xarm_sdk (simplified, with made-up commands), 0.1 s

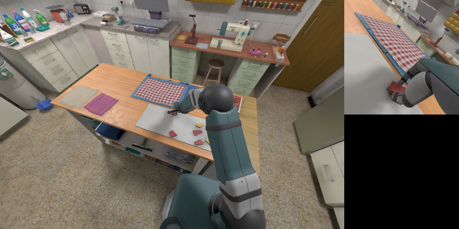R 564 372 24, -3 15 -99, 92 40 3, 12, tips 15 27 124, 15 65 126, 7 44 71. Base. Head 19 53. Camera 10 198 772, 57 20 -80, 33 -94 0
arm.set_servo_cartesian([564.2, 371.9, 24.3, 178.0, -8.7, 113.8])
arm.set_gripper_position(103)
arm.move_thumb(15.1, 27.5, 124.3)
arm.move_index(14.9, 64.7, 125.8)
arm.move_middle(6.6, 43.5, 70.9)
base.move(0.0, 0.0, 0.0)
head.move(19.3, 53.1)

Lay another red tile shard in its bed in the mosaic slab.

arm.set_servo_cartesian([556.0, 372.0, 23.9, 178.0, -0.1, 125.3])
arm.set_gripper_position(0)
arm.move_thumb(15.1, 31.5, 123.3)
arm.move_index(15.3, 60.0, 124.8)
arm.move_middle(6.6, 43.5, 68.7)
base.move(-0.1, 0.0, 0.0)
